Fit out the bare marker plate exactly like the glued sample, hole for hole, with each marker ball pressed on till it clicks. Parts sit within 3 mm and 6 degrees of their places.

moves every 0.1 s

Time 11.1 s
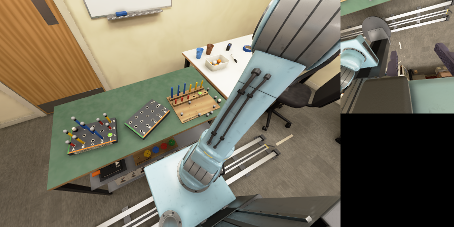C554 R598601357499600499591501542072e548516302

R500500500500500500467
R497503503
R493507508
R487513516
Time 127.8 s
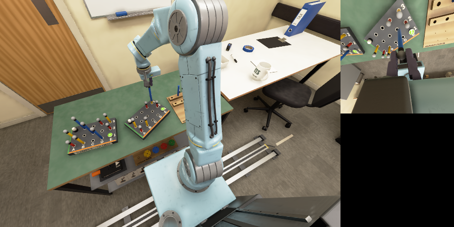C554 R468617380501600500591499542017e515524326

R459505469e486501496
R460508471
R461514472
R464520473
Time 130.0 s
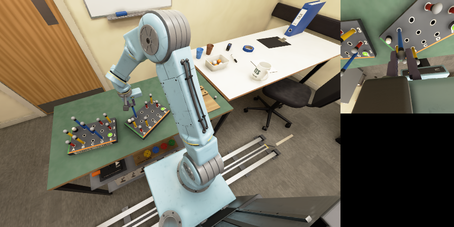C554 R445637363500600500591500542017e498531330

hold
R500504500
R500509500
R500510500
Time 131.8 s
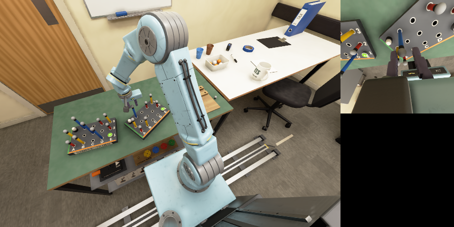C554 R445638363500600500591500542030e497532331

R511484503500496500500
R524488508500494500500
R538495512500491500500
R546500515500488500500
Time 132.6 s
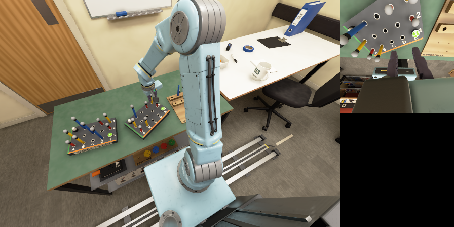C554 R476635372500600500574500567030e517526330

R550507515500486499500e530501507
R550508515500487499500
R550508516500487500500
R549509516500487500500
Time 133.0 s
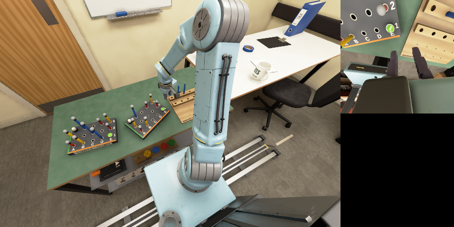C554 R498638379500600500559500581030e530527333

R549509516500487500500
R549509516500487499500
R550509515501487499500
R550510515500487500500
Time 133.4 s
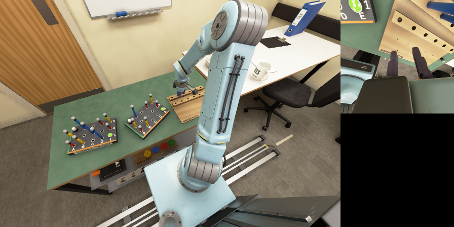C554 R520642386500600500542500591030e542530336

R549509516500487500500
R549509516500488500500
R549510515500488499500
R549511515500487499500
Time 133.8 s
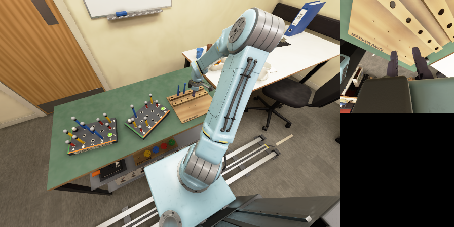C554 R542646393500600499523501597030e556535339

R549511516500487500500
R549511515501487500500
R549512515501487500500e534520503
R548512515500487500500e534522504
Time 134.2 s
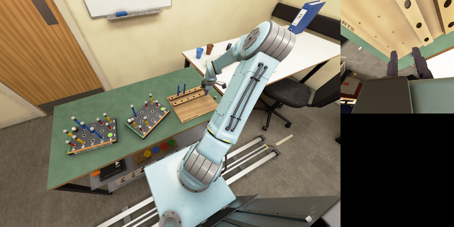C554 R563652400500600500503500600030e571543341

R548514515500488499500e531524505
R546516514500488499500e527525505
R538518511500490500500
R528518509500493500500
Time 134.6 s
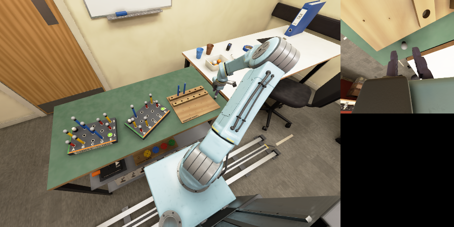C554 R583659405500600500485500599030e583554343

R513514505
R504509501
R500504500
hold
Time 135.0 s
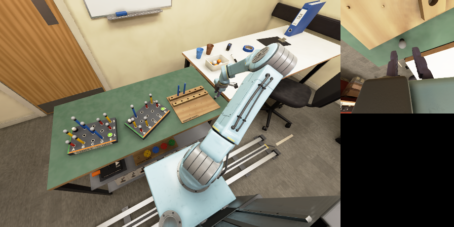C554 R586663407500600500483500598030e585558345

hold
R500500500
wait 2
R500507500
R499513501
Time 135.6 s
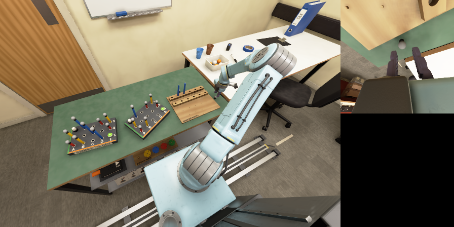C554 R586664407500600500483500598030e585559345

R499515501
R500513500
R500511500
R500507501
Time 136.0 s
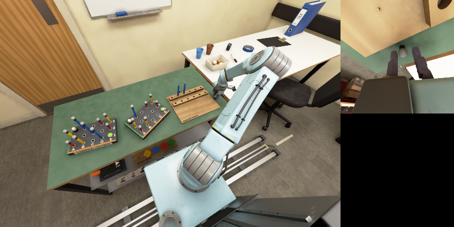C554 R586670407500600500483500598030e586562348

R500504501
hold
hold
R500500500500499500470
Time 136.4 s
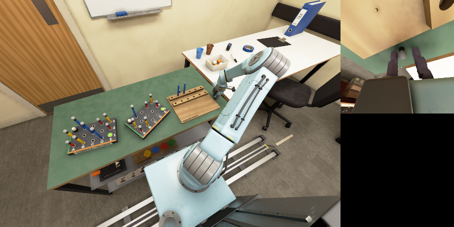C554 R586671407500600500483500598030e586563348

hold
hold
hold
hold
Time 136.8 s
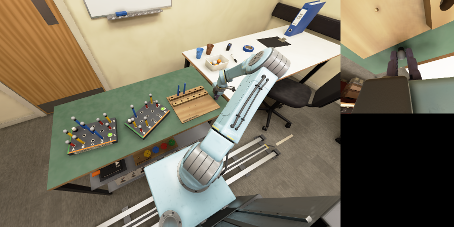C554 R586671407500600500482500598017e586563348

hold
hold
hold
R500496500
R499490500500501500500
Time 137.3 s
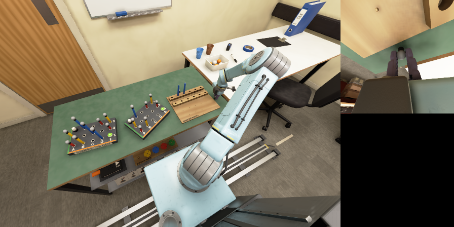C554 R586670407500600500482500598017e586563348

R493484500500504500500
R486479500500507500500
R478476501500511500500
R471476501500515500500
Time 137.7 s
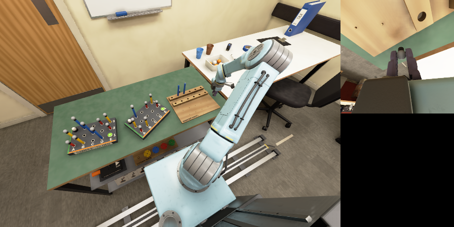C554 R579661407500600500496500600017e581556346

R467478502500517500500
R467479502500517500500
R467481501500517501500
R467482501500517501500
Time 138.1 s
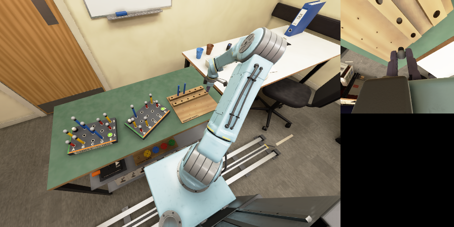C554 R564652408500600500522500598017e570548346

R467483501500517500500
R466482502500517500500
R467483502500517500500
R467484501500517500500
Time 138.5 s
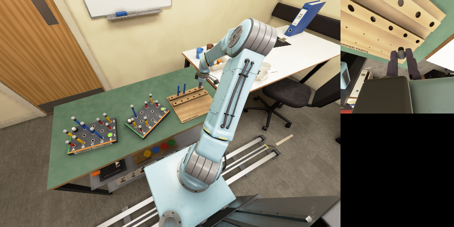C554 R550644409500600500547500588017e559542346

R467485501500517500500e480491498
R467485501500517500500
R467485502500517501500
R466486502499516501500
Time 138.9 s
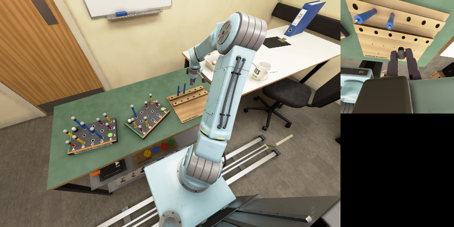C554 R535637410500600500568500573017e550538345

R467487502499516500500
R468487501500517500500
R468489501500517500500
R469493501500516500500
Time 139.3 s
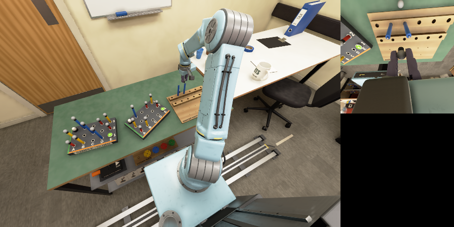C554 R521632410500600500585500553017e540536344

R474500502500513500500
R482506501500509500500
R491508500500505501500
R497507500
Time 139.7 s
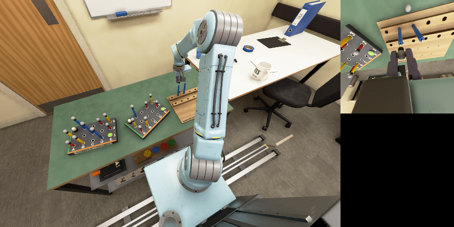C554 R514634410500600500590500543017e534536346

R501505500
hold
hold
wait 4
R499503500
